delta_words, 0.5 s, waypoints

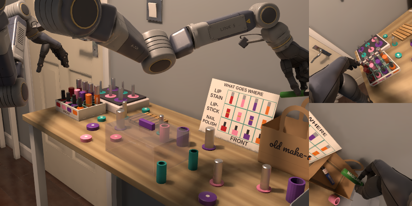R 411 304 989, 20 87 -44, 80 12 59, 4, tips 15 34 124, 15 62 125, 7 45 63, -10 42 56, -22 41 51. L -379 347 1381, 0 100 0, -70 0 -71, 96, tips 15 12 123, 21 -106 124, 4 -106 125, -13 -107 122, -28 -104 102. Base. Camera 539, 1 33 94, 100 -2 0

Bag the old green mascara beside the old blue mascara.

R left 2 down 128 away 3 close 4t501510496i502489497m500500500r500499500l501499501 L right 0 B500500500
